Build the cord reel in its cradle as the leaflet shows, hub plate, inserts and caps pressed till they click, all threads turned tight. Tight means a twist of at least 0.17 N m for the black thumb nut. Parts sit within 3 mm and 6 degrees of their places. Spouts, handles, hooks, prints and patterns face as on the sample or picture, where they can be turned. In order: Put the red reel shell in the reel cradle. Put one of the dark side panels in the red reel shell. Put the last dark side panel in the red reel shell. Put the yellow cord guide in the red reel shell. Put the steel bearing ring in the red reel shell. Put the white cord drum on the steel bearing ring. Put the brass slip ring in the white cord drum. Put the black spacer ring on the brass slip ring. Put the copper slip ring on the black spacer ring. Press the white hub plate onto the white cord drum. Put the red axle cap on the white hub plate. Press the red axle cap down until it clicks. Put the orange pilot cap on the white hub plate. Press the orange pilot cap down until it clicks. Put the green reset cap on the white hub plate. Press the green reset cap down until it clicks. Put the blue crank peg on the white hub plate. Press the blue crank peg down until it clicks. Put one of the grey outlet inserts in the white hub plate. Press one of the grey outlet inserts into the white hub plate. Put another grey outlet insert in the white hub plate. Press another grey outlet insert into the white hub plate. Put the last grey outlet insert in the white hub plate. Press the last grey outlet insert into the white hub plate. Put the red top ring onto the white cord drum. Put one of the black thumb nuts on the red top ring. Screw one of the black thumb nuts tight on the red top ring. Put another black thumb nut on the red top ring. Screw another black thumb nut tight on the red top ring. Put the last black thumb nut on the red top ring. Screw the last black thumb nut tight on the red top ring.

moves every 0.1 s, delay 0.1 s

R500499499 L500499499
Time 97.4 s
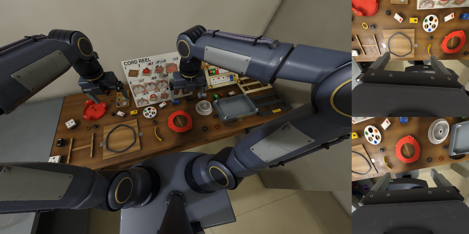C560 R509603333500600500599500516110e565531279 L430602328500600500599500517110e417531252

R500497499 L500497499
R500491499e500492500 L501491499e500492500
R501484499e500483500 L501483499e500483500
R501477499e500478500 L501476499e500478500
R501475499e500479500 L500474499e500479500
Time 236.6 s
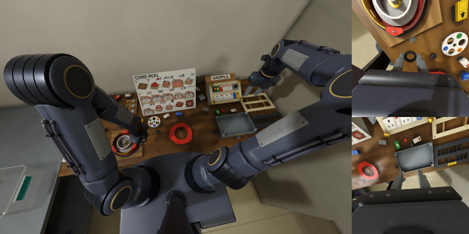C560 R597620352500600499600500499040e579536280 L446673308501600500535500594033e442539290

L446498498e457501490
L447499499e459502488
L455501499e468504490
L464504498e476506495
L476510499e484509506
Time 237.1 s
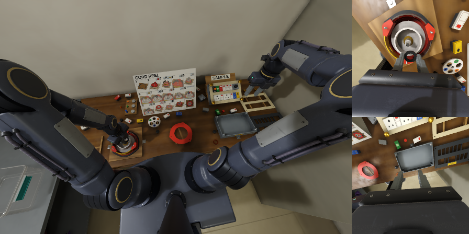C560 R597620353500600499600500499040e580536280 L420673308501600500535500594033e420540284

L487515499
L496514500
L500509499
L500505499
L500504499
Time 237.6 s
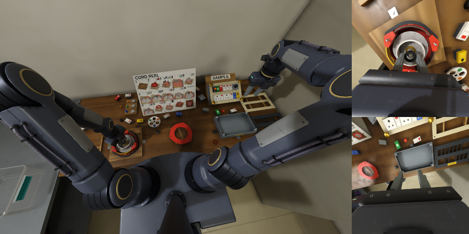C560 R597620352500600499600500499040e580536280 L415680307500600500535500594033e415545289

hold
L500501499
hold
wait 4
L500501499
L500502499
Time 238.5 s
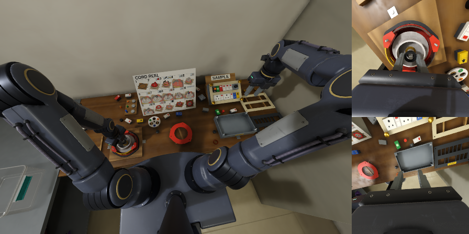C560 R597620352500600499600500499040e580536280 L415681308500600500535500594033e415546291

hold
L499501499
L500502499
L500502500
L500502500
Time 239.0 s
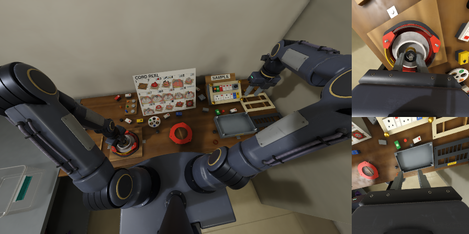C560 R597620353500600499600500499040e580536280 L415682308500600500535500594033e415547292

L500503499
hold
L499502499
hold
L500500499
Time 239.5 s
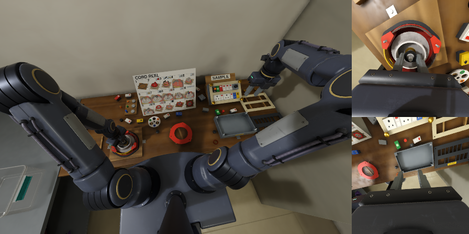C560 R597620352500600499600500499040e580536280 L415683308500600500535500594033e415548293

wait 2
L500501499
L500504499
L499506499
L499507499
L500507499
